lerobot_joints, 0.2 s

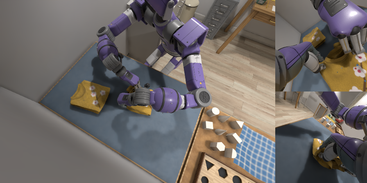R joints 105 8 -68 89 98 -75 -43, 422 155 74, -5 11 -99, -45 88 12, 2, tips 13 45 122, 22 60 126, 4 64 124, -13 56 122. L joints 100 62 -57 105 90 -73 -18, 525 224 74, -4 8 -100, -56 83 9, 2, tips 16 -31 124, 21 -48 125, 4 -48 126, -13 -47 122. Torso joints 285. Base. Camera 636 436 785, -27 -30 -92, -80 60 3
{"right_j1.pos": 105.4, "right_j2.pos": 8.2, "right_j3.pos": -67.5, "right_j4.pos": 89.1, "right_j5.pos": 98.1, "right_j6.pos": -74.9, "right_j7.pos": -42.7, "right_grip.pos": 2, "right_thumb_x.pos": 13.3, "right_thumb_y.pos": 45.0, "right_thumb_z.pos": 121.8, "right_index_x.pos": 21.8, "right_index_y.pos": 59.9, "right_index_z.pos": 126.2, "right_middle_x.pos": 3.7, "right_middle_y.pos": 63.8, "right_middle_z.pos": 123.7, "right_ring_x.pos": -12.9, "right_ring_y.pos": 56.3, "right_ring_z.pos": 121.8, "left_j1.pos": 100.2, "left_j2.pos": 61.5, "left_j3.pos": -56.6, "left_j4.pos": 104.7, "left_j5.pos": 90.2, "left_j6.pos": -73.2, "left_j7.pos": -17.8, "left_grip.pos": 2, "left_thumb_x.pos": 15.5, "left_thumb_y.pos": -30.6, "left_thumb_z.pos": 123.8, "left_index_x.pos": 20.9, "left_index_y.pos": -47.6, "left_index_z.pos": 124.7, "left_middle_x.pos": 4.3, "left_middle_y.pos": -47.6, "left_middle_z.pos": 125.8, "left_ring_x.pos": -12.8, "left_ring_y.pos": -47.4, "left_ring_z.pos": 121.8, "t1.pos": 285.1, "forward.pos": 0.0, "left.pos": 0.0, "turn_left.pos": 0.0}

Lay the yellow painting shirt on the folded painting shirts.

{"right_j1.pos": 106.1, "right_j2.pos": 8.1, "right_j3.pos": -67.0, "right_j4.pos": 89.2, "right_j5.pos": 98.3, "right_j6.pos": -75.3, "right_j7.pos": -42.6, "right_grip.pos": 0, "right_thumb_x.pos": 20.7, "right_thumb_y.pos": 80.6, "right_thumb_z.pos": 98.9, "right_index_x.pos": 19.1, "right_index_y.pos": 31.4, "right_index_z.pos": 112.8, "right_middle_x.pos": 4.3, "right_middle_y.pos": 54.3, "right_middle_z.pos": 119.8, "right_ring_x.pos": -12.8, "right_ring_y.pos": 55.9, "right_ring_z.pos": 121.7, "left_j1.pos": 101.0, "left_j2.pos": 61.3, "left_j3.pos": -56.2, "left_j4.pos": 104.6, "left_j5.pos": 90.3, "left_j6.pos": -73.8, "left_j7.pos": -17.7, "left_grip.pos": 0, "left_thumb_x.pos": 21.3, "left_thumb_y.pos": -73.9, "left_thumb_z.pos": 100.7, "left_index_x.pos": 17.7, "left_index_y.pos": -22.6, "left_index_z.pos": 110.1, "left_middle_x.pos": 5.7, "left_middle_y.pos": -33.6, "left_middle_z.pos": 116.8, "left_ring_x.pos": -12.8, "left_ring_y.pos": -47.6, "left_ring_z.pos": 121.8, "t1.pos": 285.1, "forward.pos": 0.0, "left.pos": 0.0, "turn_left.pos": 0.0}
